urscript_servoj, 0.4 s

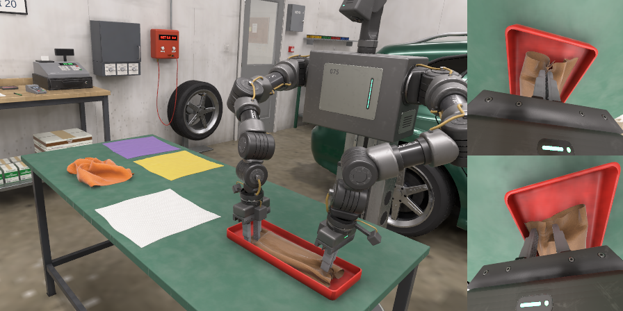R joints 82 -6 -118 57 -60 11 68, 565 -9 819, -4 7 -100, -100 1 4, 30. L joints 81 32 -106 89 -62 -3 56, 534 226 838, 0 -14 -99, 100 0 0, 2. Torso joints 784. Base. Camera 1288 619 1389, -67 -67 -31, -72 69 5
servoj([1.4352, -0.1034, -2.0599, 0.9940, -1.0471, 0.1947, 1.1797]) # right
rq_move(186) # right
servoj([1.4099, 0.5636, -1.8492, 1.5519, -1.0859, -0.0497, 0.9692]) # left
rq_move(249) # left
set_torso([0.784])
set_base([0.000, 0.000, 0.0000])

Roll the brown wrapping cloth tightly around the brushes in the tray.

servoj([1.4312, -0.1021, -2.0587, 1.0005, -1.0467, 0.1870, 1.1840]) # right
rq_move(209) # right
servoj([1.4099, 0.5630, -1.8492, 1.5502, -1.0860, -0.0486, 0.9681]) # left
rq_move(255) # left
set_base([0.000, 0.000, -0.0005])
